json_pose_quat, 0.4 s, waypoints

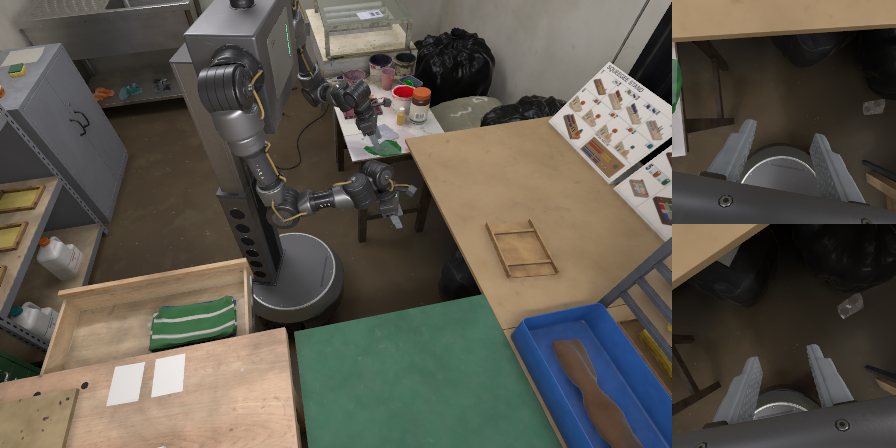R 505 -187 941, 39 -1 -92, -2 -100 0, 45. L 414 139 1001, 39 0 -92, 0 -100 0, 54. Base. Camera 431 -976 1864, -11 62 -77, 99 13 -4
{"right": {"position": [0.505, -0.187, 0.941], "rotation": [0.003, 0.980, -0.010, 0.198], "gripper": 0.045}, "left": {"position": [0.414, 0.139, 1.001], "rotation": [0.001, 0.980, -0.002, 0.199], "gripper": 0.054}, "base": [0.000, 0.000, 0.000]}

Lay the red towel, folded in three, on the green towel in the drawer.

{"right": {"position": [0.505, -0.188, 0.940], "rotation": [0.003, 0.980, -0.010, 0.197]}, "left": {"position": [0.415, 0.138, 1.001], "rotation": [0.001, 0.980, -0.004, 0.199]}, "base": [0.100, -0.009, -0.178]}
